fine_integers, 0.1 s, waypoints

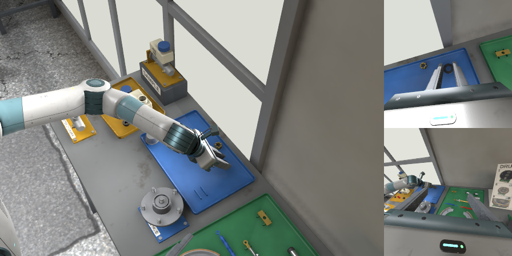R 485 -371 351, 79 44 -43, 30 -89 -35, 128. L 775 -11 66, 60 -6 -79, -11 -99 0, 31. Camera 301 -598 1130, 33 55 -77, 87 -50 1
48548,-37068,35118,-23196,-1312,-13230,12800,77522,-1145,6623,29426,-1588,9970,3140

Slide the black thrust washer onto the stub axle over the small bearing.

48552,-37105,35101,-23201,-1303,-13230,12800,69795,-2705,10723,28859,-3516,9673,22
